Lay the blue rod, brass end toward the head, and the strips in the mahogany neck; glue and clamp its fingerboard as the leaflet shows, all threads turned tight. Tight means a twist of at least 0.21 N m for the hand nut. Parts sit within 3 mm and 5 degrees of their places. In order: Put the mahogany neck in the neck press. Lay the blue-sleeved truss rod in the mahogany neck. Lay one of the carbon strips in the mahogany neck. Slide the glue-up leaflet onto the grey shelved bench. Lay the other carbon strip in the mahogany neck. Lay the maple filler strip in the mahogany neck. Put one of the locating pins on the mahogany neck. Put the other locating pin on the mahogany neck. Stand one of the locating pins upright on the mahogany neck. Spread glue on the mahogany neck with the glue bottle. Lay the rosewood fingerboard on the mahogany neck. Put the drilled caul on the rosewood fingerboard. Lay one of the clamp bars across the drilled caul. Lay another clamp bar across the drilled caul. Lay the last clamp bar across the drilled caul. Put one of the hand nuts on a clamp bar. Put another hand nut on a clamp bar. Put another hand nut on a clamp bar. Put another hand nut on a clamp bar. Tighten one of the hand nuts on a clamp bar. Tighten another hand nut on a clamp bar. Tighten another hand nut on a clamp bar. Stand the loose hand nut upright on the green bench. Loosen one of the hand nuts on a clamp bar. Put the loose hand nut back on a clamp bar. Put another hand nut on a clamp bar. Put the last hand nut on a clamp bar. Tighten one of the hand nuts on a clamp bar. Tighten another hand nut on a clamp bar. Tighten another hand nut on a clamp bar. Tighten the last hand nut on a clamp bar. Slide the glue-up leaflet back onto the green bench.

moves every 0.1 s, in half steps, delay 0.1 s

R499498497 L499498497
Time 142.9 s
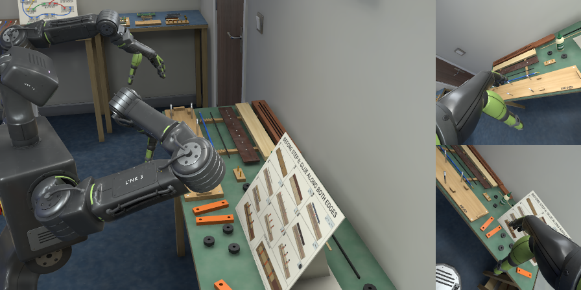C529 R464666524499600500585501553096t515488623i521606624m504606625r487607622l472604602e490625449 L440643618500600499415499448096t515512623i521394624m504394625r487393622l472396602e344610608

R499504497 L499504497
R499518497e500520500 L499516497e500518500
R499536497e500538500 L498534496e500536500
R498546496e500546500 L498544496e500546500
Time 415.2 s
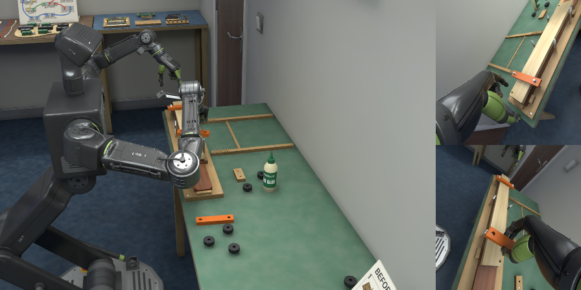C529 R475696627500600498508502600020t515530624i523565625m506565625r490542556l478542551e476679534 L448693727501600500407501537049t515497625i515410626m506456574r490460566l479461560e358676735

R477496627503478499500
R478498625501478498500
R477498623503480499500e486476616
R476498613503480499500e480460603
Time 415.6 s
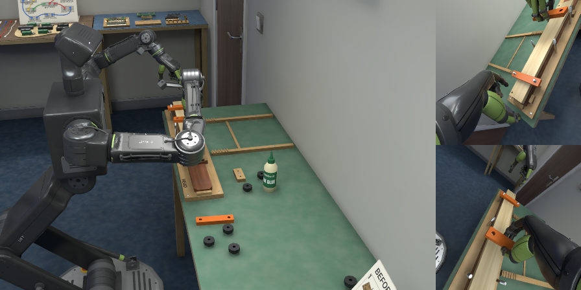C529 R470696655500600498491502600020t515530624i523565625m506565625r490542556l478542551e477676562 L448693727501600500407501537049t515497625i515410626m506456574r490460566l479461560e358676735

R484506582503486499500e482464574
R490514553503492499500e486474545 Le497496501
R499518523503496499500e493486519
R502514504e498494506
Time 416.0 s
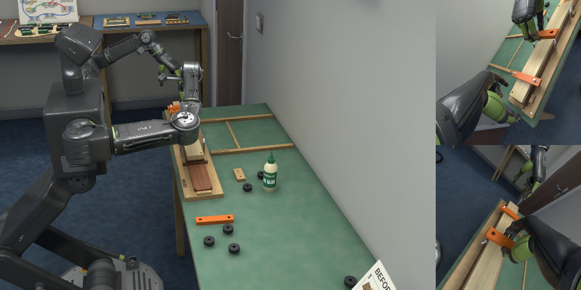C529 R465698675500600498481502598020t515530624i523565625m506565625r490542556l478542551e473669578 L447693727501600500407501537049t515497625i515410626m506456574r490460566l479461560e358676735

R502506497e500498496
hold
hold
hold
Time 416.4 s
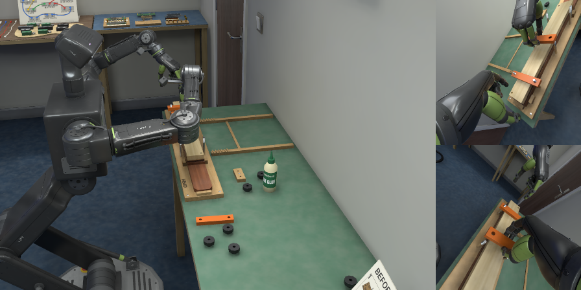C529 R466701675500600499480501598020t515530624i523565625m506565625r490542556l478542551e473669578 L447693727500600500407501537049t515497625i515410626m506456574r490460566l479461560e359676735

hold
hold
R498498496
R497498493
hold
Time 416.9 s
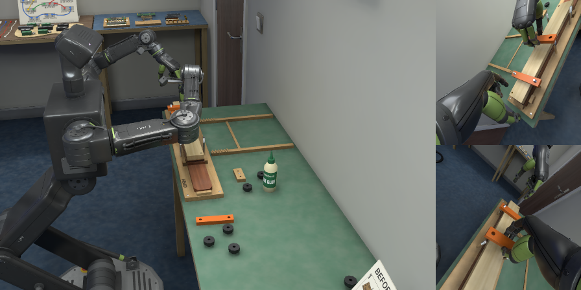C529 R466700675500600499480501598020t515530624i523565625m506565625r490542556l478542551e473669578 L448693727501600500407501537049t515497625i515410626m506456574r490460566l479461560e359676735

hold
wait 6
R496500491
R498504485501500498500e505492489
R500508481e506490483 Le498500499
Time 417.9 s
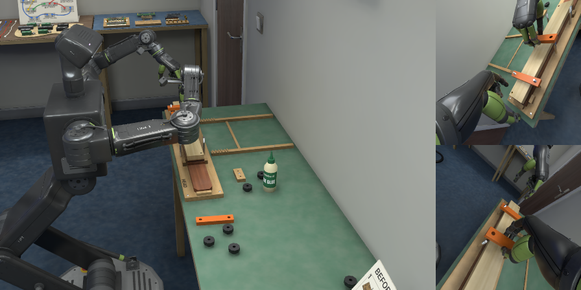C529 R465701675500600499480501598020t515530624i523565625m506565625r490542556l478542551e473669577 L447693727501600500407501537049t515497625i515410626m506456574r490460566l479461560e359676735

R500510481e505490484
R499512487e503494492
R499502494e500488500
R497502498e499490502
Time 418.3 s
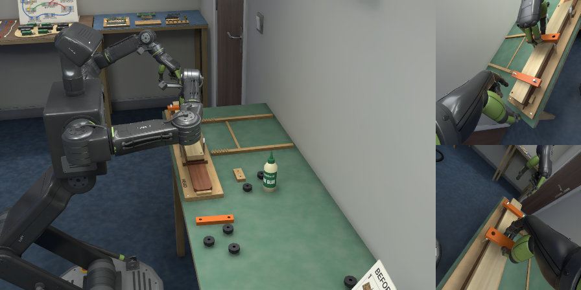C529 R466703671501600499480501598020t515530624i523565625m506565625r490542556l478542551e475667573 L448693727501600500407501537049t515497625i515410626m506456574r490460566l479461560e358676735

R497504498e499490502
R499506497e499492502
R499508497
hold
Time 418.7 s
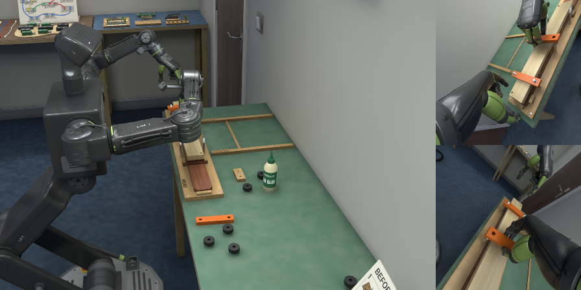C529 R466704672501600500480500598020t515530624i523565625m506565625r490542556l478542551e475665573 L447693727501600500407501537049t515497625i515410626m506456574r490460566l479461560e359676735

R499508497
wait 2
R499506497500500500500
R499504497502500501500
R499502497
R499498497
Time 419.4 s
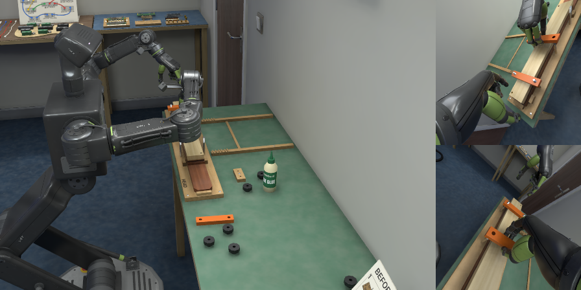C529 R466704672500600500480500598020t515530624i523565625m506565625r490542556l478542551e475665572 L447693727501600500407501537049t515497625i515410626m506456574r490460566l479461560e359676735

R499496497
R499494497
R498494496
hold
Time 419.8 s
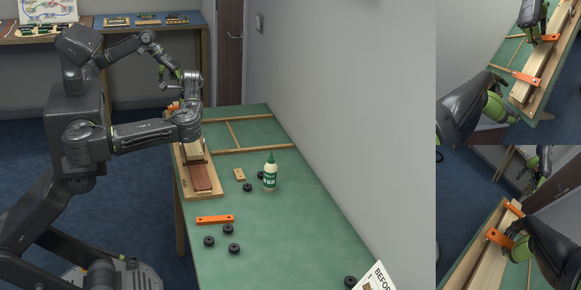C529 R466704672500600500480500598020t515530624i523565625m506565625r490542556l478542551e475665572 L448693727501600500407501537049t515497625i515410626m506456574r490460566l479461560e359676735

hold
hold
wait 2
R499500497499500502500
R499502497
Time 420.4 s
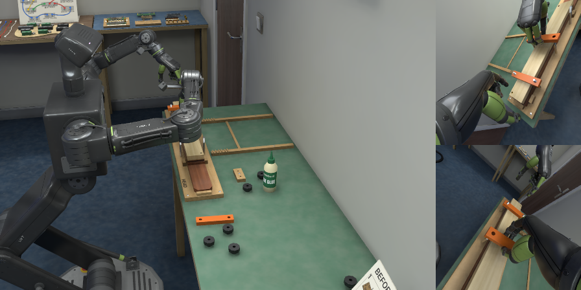C529 R466703671500600500480500598020t515530624i523565625m506565625r490542556l478542551e475665572 L448693727501600500407501537049t515497625i515410626m506456574r490460566l479461560e359676735

R498504499
R498506499
R498508499
hold
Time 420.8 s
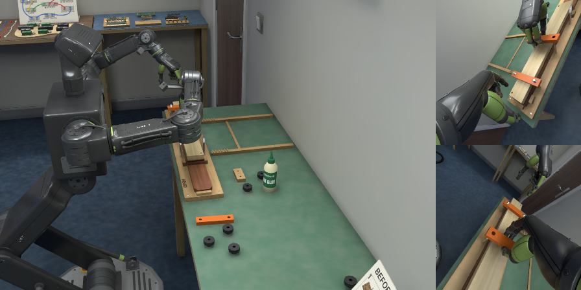C529 R466704671499600500480500598020t515530624i523565625m506565625r490542556l478542551e475665572 L447693727501600500407501537049t515497625i515410626m506456574r490460566l479461560e359676735

R498508499
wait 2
R497506498500498500500
R497502498501498498500
R497500498
R497498498i498486495m500488495r500501500
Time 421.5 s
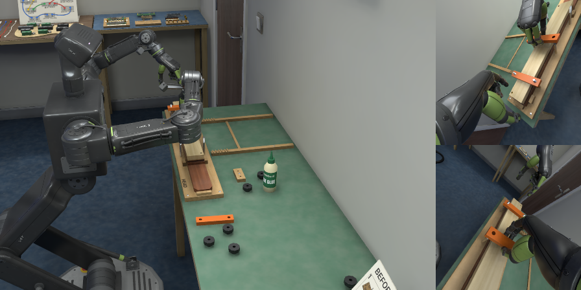C529 R466704671500600501480499598020t515530624i523565625m506565625r490542556l478542551e475665572 L447693727501600500407501537049t515497625i515410626m506456574r490460566l479461560e359676735

R497494498
R497492498
hold
hold
